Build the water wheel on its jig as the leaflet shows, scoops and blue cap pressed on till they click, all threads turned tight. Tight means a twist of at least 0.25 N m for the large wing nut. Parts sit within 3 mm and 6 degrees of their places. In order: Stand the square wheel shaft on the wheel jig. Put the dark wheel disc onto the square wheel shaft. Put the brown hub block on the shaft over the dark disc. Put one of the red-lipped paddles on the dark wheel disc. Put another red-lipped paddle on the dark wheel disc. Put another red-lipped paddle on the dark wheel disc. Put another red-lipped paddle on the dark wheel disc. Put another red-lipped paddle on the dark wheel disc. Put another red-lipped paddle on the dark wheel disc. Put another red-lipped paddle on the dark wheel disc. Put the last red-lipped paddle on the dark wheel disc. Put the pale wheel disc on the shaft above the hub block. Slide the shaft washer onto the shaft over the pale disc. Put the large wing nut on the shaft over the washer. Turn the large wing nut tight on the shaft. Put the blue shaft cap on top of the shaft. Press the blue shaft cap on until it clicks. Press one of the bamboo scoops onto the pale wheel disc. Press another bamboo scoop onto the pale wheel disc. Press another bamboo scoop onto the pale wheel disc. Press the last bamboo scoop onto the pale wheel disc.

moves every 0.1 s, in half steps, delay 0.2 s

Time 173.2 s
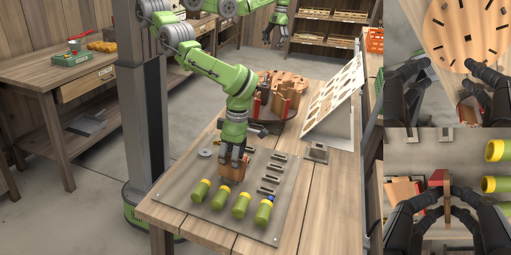C531 R530632423500600500456500410002t518491646i518509646m482509647r482492646e487558487 L607596629490599491569500427050t518533647i518467647m482467647r482533647e540551617

hold
hold
R499492502
R498482500
R498478500
R498478500500502500500
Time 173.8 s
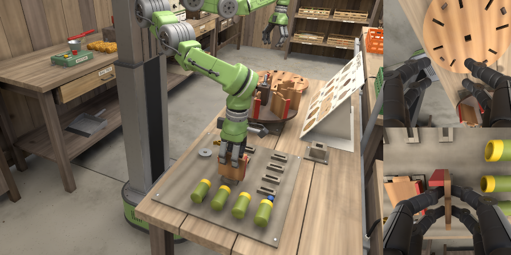C531 R530631423500600500456500410001t518492646i518509646m482509646r482492646e487557487 L607596629490599491569500427050t518533647i518467647m482467647r482533647e540551617

R499478502500506500500
R501472506500510500500
R508466515502518500500
R514460523502526500500
R520456534500532500500
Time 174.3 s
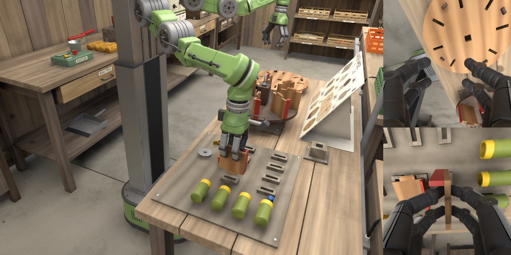C531 R531624424500600500450500413001t518492646i518509646m482509646r482492646e487556488 L607596629490599491569500427050t518533647i518467647m482467647r482533647e540551617

R524458542500534502500
R527460545500536502500
R526464547500536500500
R524466550500536500500
R525468552502536500500
